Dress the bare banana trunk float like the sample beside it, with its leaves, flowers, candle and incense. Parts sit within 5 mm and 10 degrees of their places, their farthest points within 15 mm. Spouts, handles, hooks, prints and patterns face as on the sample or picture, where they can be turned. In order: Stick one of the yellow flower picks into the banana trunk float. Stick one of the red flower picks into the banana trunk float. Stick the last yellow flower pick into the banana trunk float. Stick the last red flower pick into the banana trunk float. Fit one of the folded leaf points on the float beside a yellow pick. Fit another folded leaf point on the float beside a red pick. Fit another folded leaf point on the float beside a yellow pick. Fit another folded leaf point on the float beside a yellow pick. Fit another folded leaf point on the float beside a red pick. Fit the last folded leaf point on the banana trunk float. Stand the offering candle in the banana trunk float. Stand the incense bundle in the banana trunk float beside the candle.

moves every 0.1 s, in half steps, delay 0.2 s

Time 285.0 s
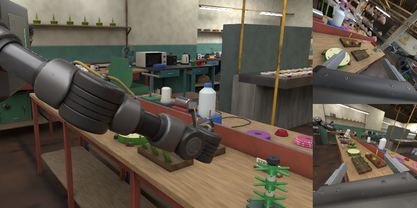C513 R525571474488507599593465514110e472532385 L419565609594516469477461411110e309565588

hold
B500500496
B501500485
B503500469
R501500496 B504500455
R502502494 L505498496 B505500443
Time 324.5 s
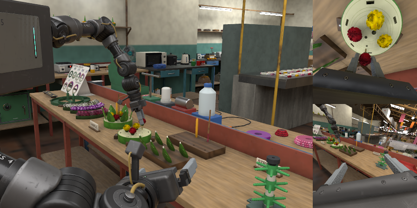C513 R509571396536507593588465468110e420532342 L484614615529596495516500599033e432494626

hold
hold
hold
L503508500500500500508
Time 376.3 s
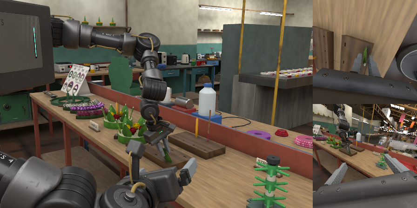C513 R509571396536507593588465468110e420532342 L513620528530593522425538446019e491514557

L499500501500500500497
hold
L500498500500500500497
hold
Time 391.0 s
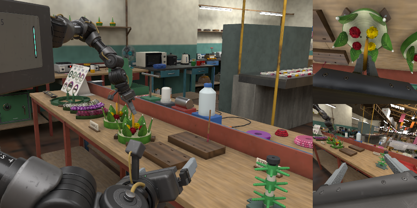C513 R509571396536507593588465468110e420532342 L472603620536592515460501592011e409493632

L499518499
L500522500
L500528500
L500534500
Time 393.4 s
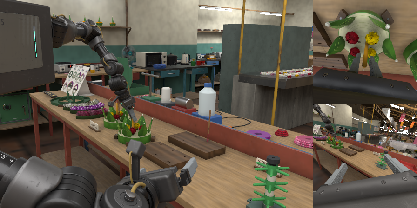C513 R510571396536507593588465468110e420532342 L472607620536592515460501592026e409495632

L566446477
L590468471
L599484468500500503500
L602488468
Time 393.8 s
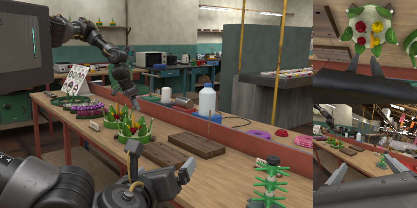C513 R509571396536507593588465468110e420532342 L481593617537592515460501592034e413495631

L597488470499500501500
L595486467
L596486465500500503500
L597486467
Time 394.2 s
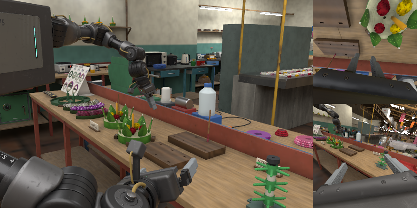C513 R510571396536507593588465468110e420532342 L503591610535593514460502592034e432500626

L599488468
L599488468e585506451
L596486468500500500500e583504445
L596482468e580506439
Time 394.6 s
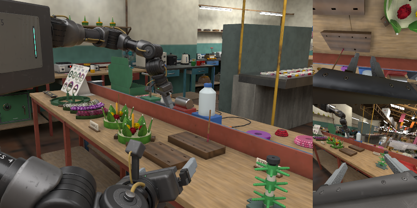C513 R510571396536507593588465468110e420532342 L524588603534593513460501592034e451504617

L593488468500500503500e580504431
L596488468
L597486467
L592488469500500500500
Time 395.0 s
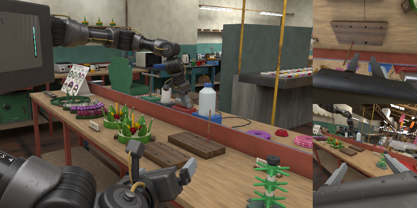C513 R509571396536507593588465468110e420532342 L545585596532594513460501592034e469505601

L582494473
L554508485
L530518497
L511516503
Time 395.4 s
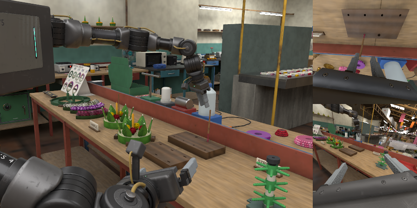C513 R510571396536507593588465468110e420532342 L564583589532594512461502592034e484506580

hold
hold
hold
hold
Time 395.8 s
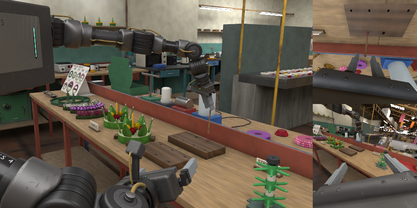C513 R509571396536507593588465468110e420532342 L567586589532594512460501592034e485507577

hold
hold
hold
hold
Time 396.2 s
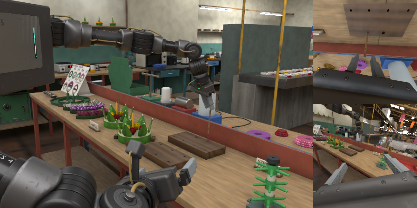C513 R509571396536507593588465468110e420532342 L567586589532594513460501592034e485507577

L500512500
L503526500
L507540502500500503500
L508548503500500503496e526538413
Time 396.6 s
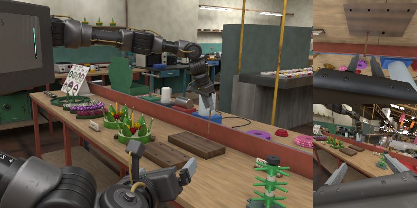C513 R509571396536507593588465468110e420532342 L567588589532594513460501592034e486509575

L510540502e517540424
L510526502e501530463
L504514502e499514490
Le499504501
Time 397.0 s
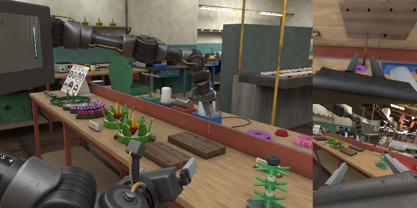C513 R510571395536507593588465468110e420532342 L569596590531594512461501592034e489516561

hold
L499500501500500500496
hold
L500500500500500500496
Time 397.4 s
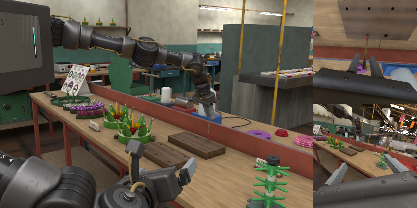C513 R509571396536507593588465468110e420532342 L569598590531594512460501592026e489517561

hold
L500500500500500500496
hold
L500498500500500500496
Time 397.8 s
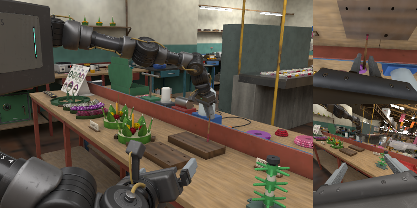C513 R509571396536507593588465468110e420532342 L569598590531594512460501592018e489517561

hold
L500500500500500500496
hold
L497500500500500500497
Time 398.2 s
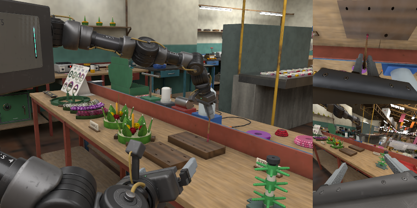C513 R509571396536507593588465468110e420532342 L569598590531594512460501592010e489517561

hold
L500496500
L501484499
L503466500500500500497e503476506
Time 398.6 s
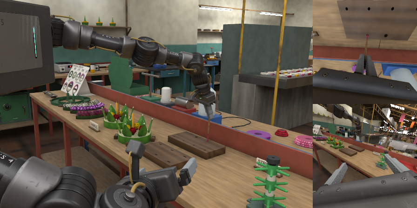C513 R509571396536507593588465468110e420532342 L569598590531594513460501592007e489517562

L500442503500500500505e501458518
L497426503e496444542
L484426506
L471432510
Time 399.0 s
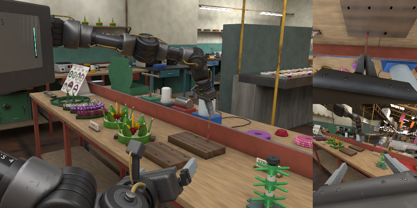C513 R510571396536507593588465468110e420532342 L569589590531594513460501592007e489508566

L450448517
L426468520501500499500
L409482525
L399494526499500499500
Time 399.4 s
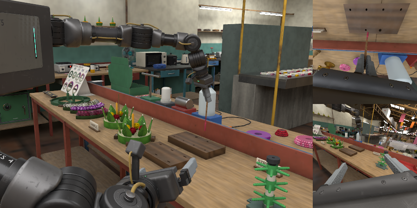C513 R509571396536507593588465468110e420532342 L561576593531594513461500592007e477500591

L394502524
L392504524500500500500
L392504524
L394504524
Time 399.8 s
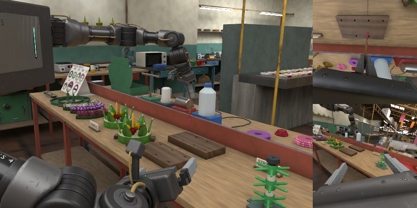C513 R509571396536507593588465468110e420532342 L540574599533593514461500592007e458501612

L392504524499500501500
L392504524500500500500
L392506524500500500500
L393504526
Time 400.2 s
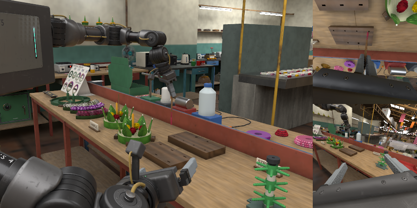C513 R509571396536507593588465468110e420532342 L517573604535593515461500592007e438499624

L393504526
L393502526500500500500
L397508525
L407518521e408492512
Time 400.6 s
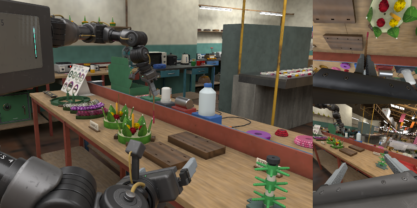C513 R509571396536507593588465468110e420532342 L494574610535592515461500592007e417496631

L430528516500500500500e428496504
L464534509
L488532505
hold
